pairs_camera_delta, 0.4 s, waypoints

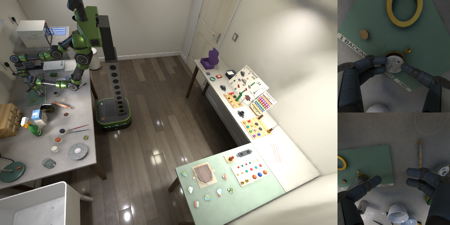R -1457 -321 1550, -13 59 80, -40 -77 50, 47, tips 0 -33 130, 12 32 131, -12 32 131. L -1362 -193 1563, -14 58 80, -90 -41 14, 27, tips 0 23 129, 12 -21 131, -12 -22 131. Base. Camera 1342, 14 -59 -80

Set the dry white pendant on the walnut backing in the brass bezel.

R: position x=+0 y=+0 z=+0 grip=+1 thumb thumb_x=+0 thumb_y=+0 thumb_z=+0 index index_x=+0 index_y=+1 index_z=+0 middle middle_x=+0 middle_y=+1 middle_z=+0 | L: position x=-2 y=+7 z=+8 rotation rx=-0.5 ry=+1.8 rz=+2.5 grip=-15 thumb thumb_x=+0 thumb_y=-12 thumb_z=-6 index index_x=+0 index_y=+11 index_z=-6 middle middle_x=+0 middle_y=+10 middle_z=-4
